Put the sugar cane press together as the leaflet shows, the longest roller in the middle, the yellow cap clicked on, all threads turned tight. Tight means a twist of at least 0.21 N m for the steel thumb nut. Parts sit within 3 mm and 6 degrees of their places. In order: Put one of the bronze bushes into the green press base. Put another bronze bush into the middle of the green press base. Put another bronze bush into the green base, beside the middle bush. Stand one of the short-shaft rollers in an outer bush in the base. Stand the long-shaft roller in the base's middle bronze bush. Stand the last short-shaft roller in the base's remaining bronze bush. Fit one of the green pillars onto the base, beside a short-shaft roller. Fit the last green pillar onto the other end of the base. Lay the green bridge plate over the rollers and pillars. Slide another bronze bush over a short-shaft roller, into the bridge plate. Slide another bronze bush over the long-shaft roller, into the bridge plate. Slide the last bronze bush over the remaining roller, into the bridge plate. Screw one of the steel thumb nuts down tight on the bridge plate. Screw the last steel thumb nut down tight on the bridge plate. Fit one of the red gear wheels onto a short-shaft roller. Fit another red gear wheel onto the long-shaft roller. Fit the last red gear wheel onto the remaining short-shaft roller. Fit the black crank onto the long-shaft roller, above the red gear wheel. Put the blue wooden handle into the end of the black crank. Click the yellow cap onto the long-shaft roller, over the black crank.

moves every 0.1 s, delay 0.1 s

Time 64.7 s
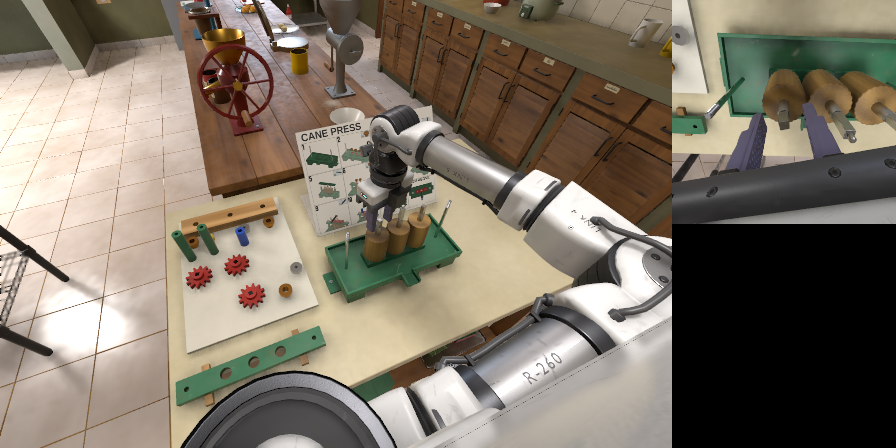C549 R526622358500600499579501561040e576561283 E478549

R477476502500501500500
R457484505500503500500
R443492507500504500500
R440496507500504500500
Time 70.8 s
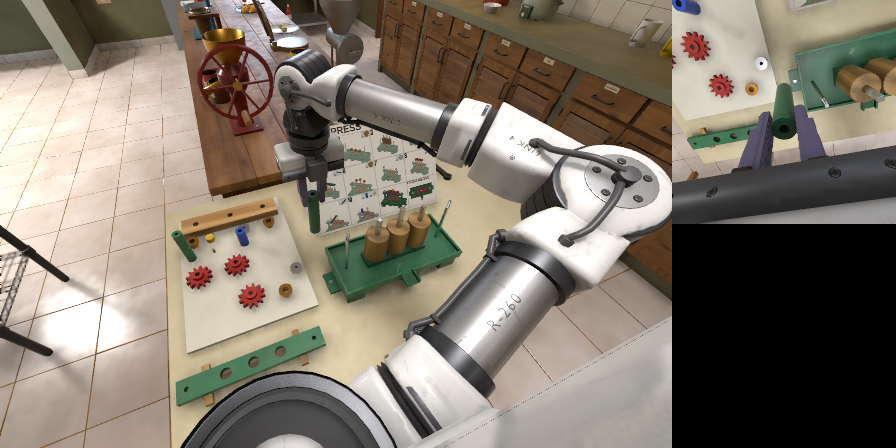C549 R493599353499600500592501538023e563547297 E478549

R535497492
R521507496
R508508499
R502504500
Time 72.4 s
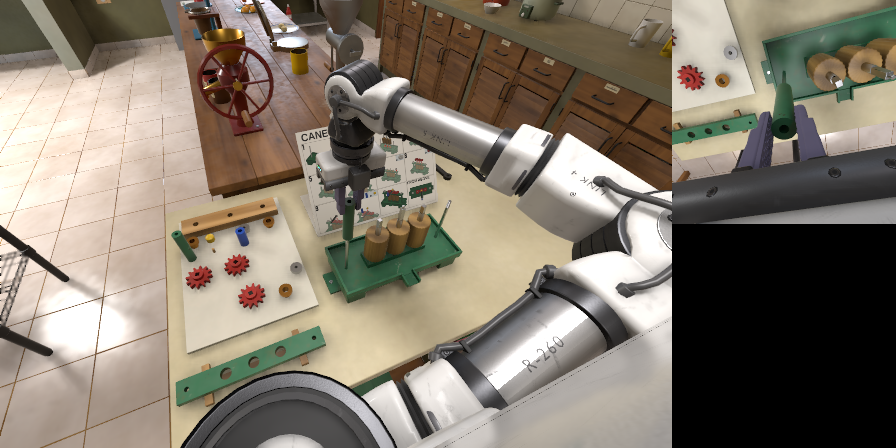C549 R508603350500600500592500538023e571550287 E478549

R500505500
R500505499
R500505500
R500505500
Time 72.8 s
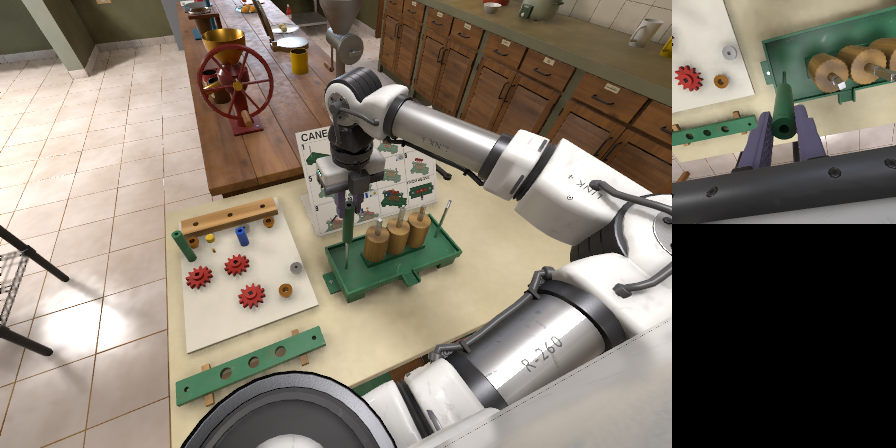C549 R508605350500600500592500538023e572551287 E478549

R500506500
R500505500
R500503500
hold
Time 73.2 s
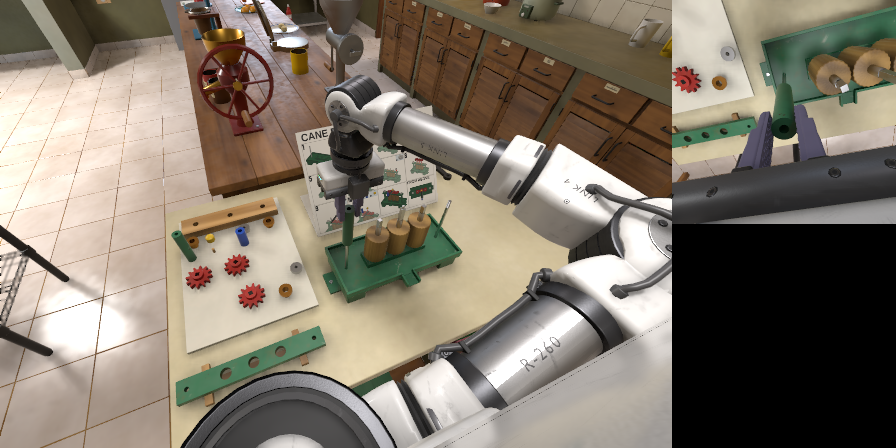C549 R508607350500600500592500538023e572552287 E478549

R500500499
hold
hold
R500505500
R500514500
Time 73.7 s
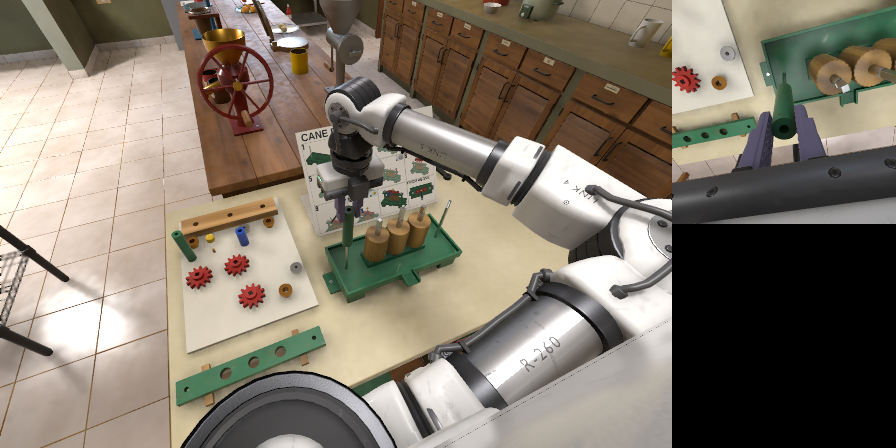C549 R508608350500600500592500538023e572553287 E478549

R500524501
R500530501
R501534500
R501535500
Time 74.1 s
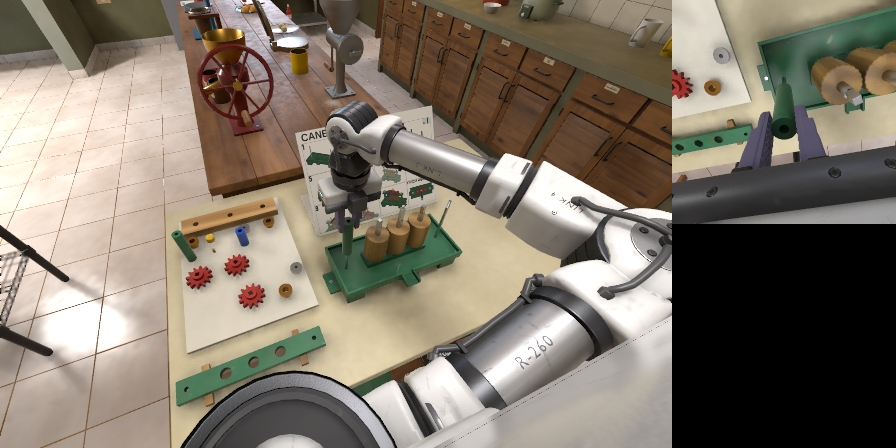C549 R508618350500600500592500538023e572557288 E478549

R500533500
R500530500e502519502
R500523500
R500515500
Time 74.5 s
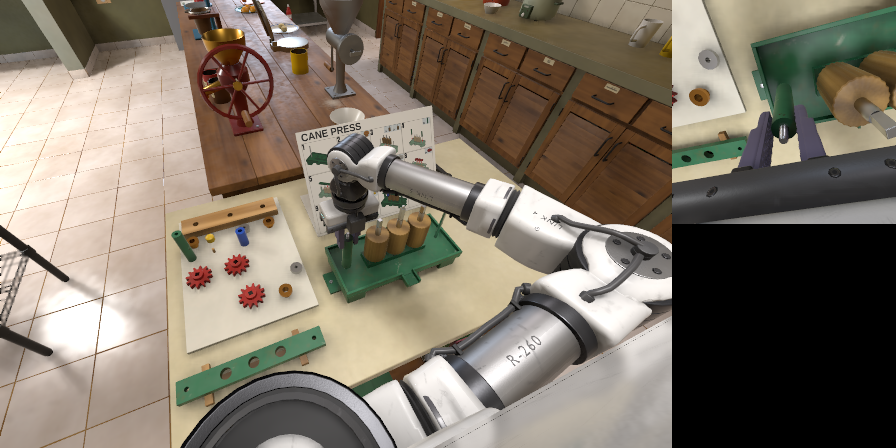C549 R508632350500600500592500538023e573564289 E478549

R500507500
hold
hold
R500499500
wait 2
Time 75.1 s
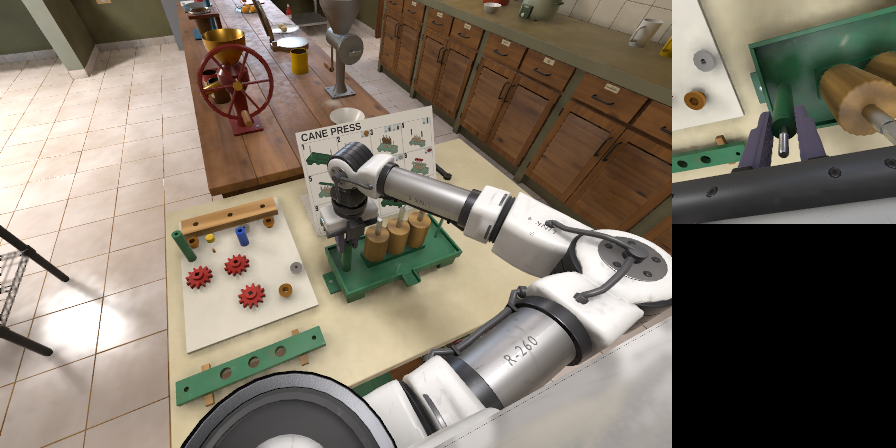C549 R508634350500600500592500538023e573566289 E478549

hold
R500500500500500500517
hold
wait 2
R500499500
